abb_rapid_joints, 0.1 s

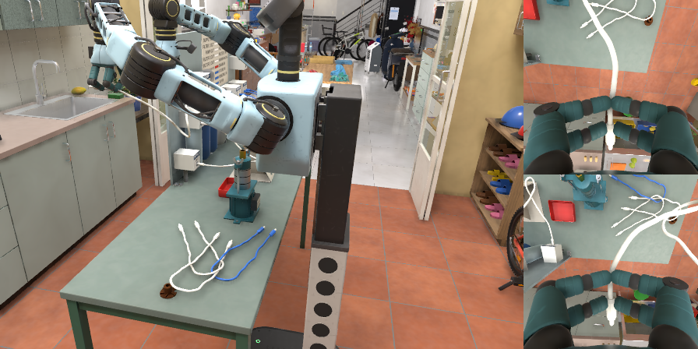R joints 123 22 -89 84 120 -106 -27, 432 -53 481, 1 0 -100, -7 100 0, 0, tips 19 -6 107, 19 7 108, -19 11 106, -19 -10 107. L joints 119 23 -90 68 109 -108 -38, 521 127 481, 6 0 -100, -7 100 0, 0, tips 19 7 107, 19 -7 107, -19 -11 107, -19 10 107. Torso joints 790. Base. Camera -97 1094 722, 18 -90 -40, -98 -21 3
T_ROB_R: MoveAbsJ [123.4,21.9,-88.7,84.1,119.9,-105.7,-27.2], vmax, fine, tool0;
T_ROB_R: g_MoveTo 0.0;
T_ROB_R: Set_thumb [18.5,-6.2,106.8];
T_ROB_R: Set_index [18.6,7.4,107.9];
T_ROB_R: Set_middle [-18.6,10.9,106.5];
T_ROB_R: Set_ring [-18.6,-10.5,107.3];
T_ROB_L: MoveAbsJ [119.4,23.1,-90.0,68.0,108.8,-108.3,-38.0], vmax, fine, tool0;
T_ROB_L: g_MoveTo 0.0;
T_ROB_L: Set_thumb [18.5,7.0,106.6];
T_ROB_L: Set_index [18.6,-6.6,107.0];
T_ROB_L: Set_middle [-18.6,-11.2,106.9];
T_ROB_L: Set_ring [-18.6,10.3,106.9];
Set_torso [790.2];
Set_base [0.0,0.0,0.0];

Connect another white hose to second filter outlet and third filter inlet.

T_ROB_R: MoveAbsJ [123.4,22.0,-88.7,84.0,119.9,-105.7,-27.3], vmax, fine, tool0;
T_ROB_R: Set_thumb [18.5,4.5,97.5];
T_ROB_R: Set_index [18.6,-10.6,90.1];
T_ROB_R: Set_middle [-18.6,-6.6,91.0];
T_ROB_R: Set_ring [-18.6,8.4,90.1];
T_ROB_L: MoveAbsJ [119.4,23.0,-90.0,67.7,108.8,-108.3,-38.2], vmax, fine, tool0;
T_ROB_L: Set_thumb [18.5,-3.7,97.2];
T_ROB_L: Set_index [18.6,9.4,90.8];
T_ROB_L: Set_middle [-18.6,6.8,91.1];
T_ROB_L: Set_ring [-18.6,-7.0,91.0];
Set_base [-10.2,-29.8,1.0];
